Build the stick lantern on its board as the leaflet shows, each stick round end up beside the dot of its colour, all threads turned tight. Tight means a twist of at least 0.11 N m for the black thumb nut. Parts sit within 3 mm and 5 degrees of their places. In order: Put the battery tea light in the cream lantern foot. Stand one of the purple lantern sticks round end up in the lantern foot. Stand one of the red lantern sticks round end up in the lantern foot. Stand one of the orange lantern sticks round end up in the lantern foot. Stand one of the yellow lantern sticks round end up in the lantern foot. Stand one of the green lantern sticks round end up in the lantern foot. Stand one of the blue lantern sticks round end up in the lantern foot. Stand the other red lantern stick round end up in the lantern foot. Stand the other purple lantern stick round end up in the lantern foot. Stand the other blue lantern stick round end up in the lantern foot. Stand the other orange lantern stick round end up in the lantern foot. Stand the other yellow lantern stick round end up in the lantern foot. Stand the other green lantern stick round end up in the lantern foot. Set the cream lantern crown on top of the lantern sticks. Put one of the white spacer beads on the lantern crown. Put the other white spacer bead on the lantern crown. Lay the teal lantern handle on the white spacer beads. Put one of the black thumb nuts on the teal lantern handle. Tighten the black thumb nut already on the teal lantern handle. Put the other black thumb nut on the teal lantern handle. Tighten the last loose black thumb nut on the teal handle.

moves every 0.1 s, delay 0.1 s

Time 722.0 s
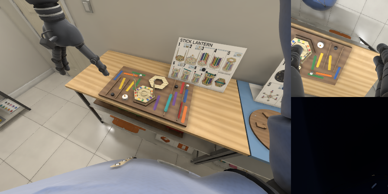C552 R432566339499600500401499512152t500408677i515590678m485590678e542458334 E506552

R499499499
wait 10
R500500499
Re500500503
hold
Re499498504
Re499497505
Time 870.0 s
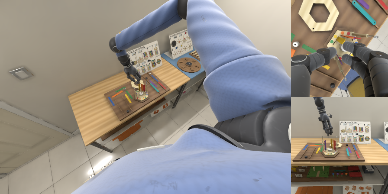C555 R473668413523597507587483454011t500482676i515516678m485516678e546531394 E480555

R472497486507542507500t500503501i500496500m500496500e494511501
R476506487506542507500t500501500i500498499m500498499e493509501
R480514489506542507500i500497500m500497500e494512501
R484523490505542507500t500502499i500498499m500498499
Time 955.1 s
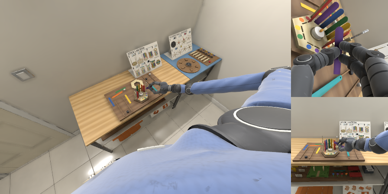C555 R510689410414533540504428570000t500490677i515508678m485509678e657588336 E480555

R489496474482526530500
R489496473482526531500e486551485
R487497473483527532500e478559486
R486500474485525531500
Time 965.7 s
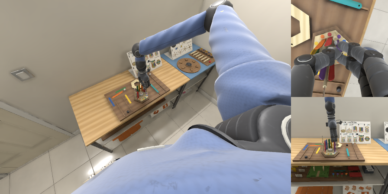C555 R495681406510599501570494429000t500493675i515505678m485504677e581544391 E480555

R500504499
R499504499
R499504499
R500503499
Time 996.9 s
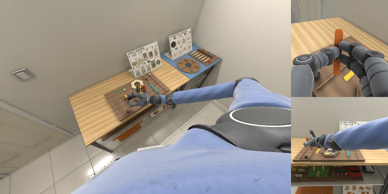C555 R462683371409532527523485596000t500489677i515508678m485508678e639612343 E480555

R535505497501523514500e514527461
R537504507502526515500
R539505515503528514500
R539506522503530513500
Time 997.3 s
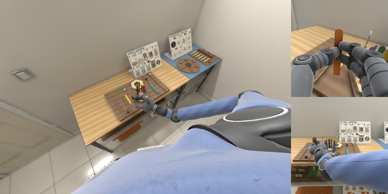C555 R478685374418514556556492583000t500489677i515508678m485508678e645622328 E480555

R536507527503528511500e484541472
R530509526503521508500e486529482
R522509523502514505500e490517490
R510510517
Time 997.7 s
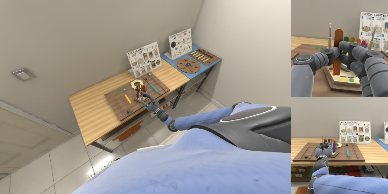C555 R494688386440502580580500560000t500489677i515508678m485508678e642636317 E480555

R501509510
R498504504
hold
hold
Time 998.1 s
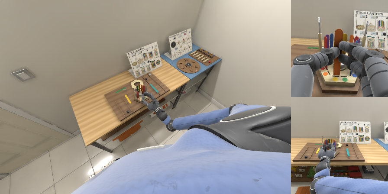C555 R495691390443501582582500557000t500489677i515508678m485508678e639639316 E480555

hold
hold
R499499499
R498500500500499500500
R497501501
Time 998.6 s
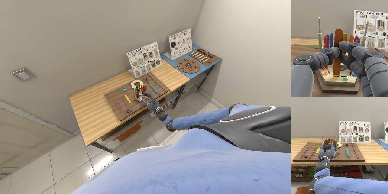C555 R495691390443501582582500557000t500489677i515508678m485508678e639639316 E480555

R498502500
R499503499
R500504499
R500505499
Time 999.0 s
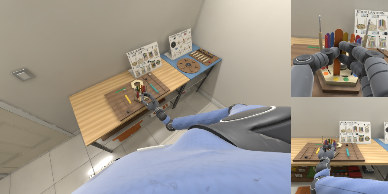C555 R494692390443501582582500557000t500489677i515508678m485508678e638640316 E480555

R500505499
R500504499
R500504499500499500500
R499504499
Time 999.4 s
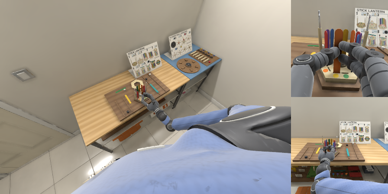C555 R495695391443501582582500557000t500489677i515508678m485508678e637641316 E480555

R499504499
R500504498
R500502498
hold
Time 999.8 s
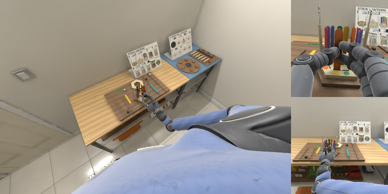C555 R495697390442501581581500558000t500489677i515508678m485508678e637641315 E480555

R499499499
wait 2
Rt500505497i500497498m500497498
Rt500498499i500503499m500503500
Rt500493500i500508500m500508500
Rt500492500i500509500m500509500
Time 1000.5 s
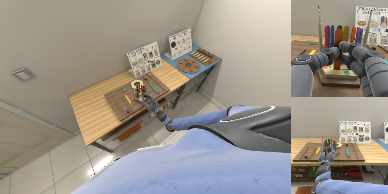C555 R495698391442501581581500558000t500489676i515508678m485508678e637642315 E480555

hold
hold
hold
R500498499
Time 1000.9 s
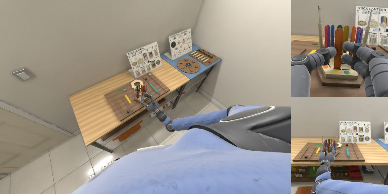C555 R495698390442501581581500558013t500481676i515517678m485517678e637642315 E480555

R502493496
R504488493501499499500
R505486493502490494500
R504486495502479489500
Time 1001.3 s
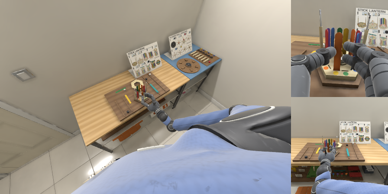C555 R496695389440501580580499560013t500481676i515517678m485517678e639640315 E480555

R504487498503473485500
R503488499504471483500
R502489500505471482500
R501489501507472481500
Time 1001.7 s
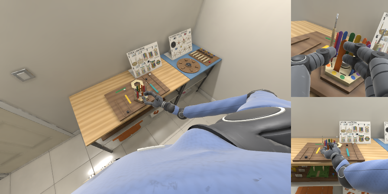C555 R496690388416514553550479584013t500481676i515517678m485517678e652616324 E480555

R500489501507473481500
R500489501508474481500
R499489502509475480500
R497489503509475479500
